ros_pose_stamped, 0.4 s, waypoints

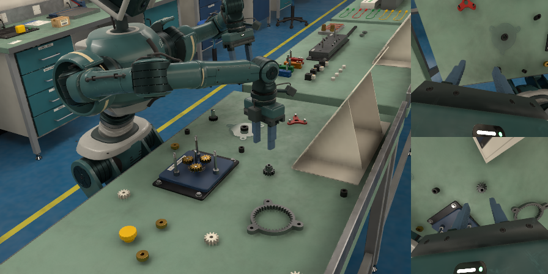R 507 -18 104, 0 0 -100, 93 -36 0, 45. L 271 324 190, 19 -7 -98, -35 -94 0, 61. Base. Camera 929 -966 669, -48 74 -46, 85 51 -6
right_pose: {position: {x: 0.5068, y: -0.0177, z: 0.1044}, orientation: {x: 0.825, y: 0.564, z: 0.002, w: 0.001}}
right_gripper: {position: 0.0453}
left_pose: {position: {x: 0.2714, y: 0.3245, z: 0.1903}, orientation: {x: 0.979, y: -0.179, z: 0.101, w: 0.017}}
left_gripper: {position: 0.0614}
base: {forward: 0.0000, left: 0.0000, turn_left: 0.000}

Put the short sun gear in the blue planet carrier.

right_pose: {position: {x: 0.5215, y: -0.0130, z: 0.0635}, orientation: {x: 0.823, y: 0.569, z: 0.005, w: 0.003}}
left_pose: {position: {x: 0.2712, y: 0.3243, z: 0.1904}, orientation: {x: 0.979, y: -0.179, z: 0.101, w: 0.017}}
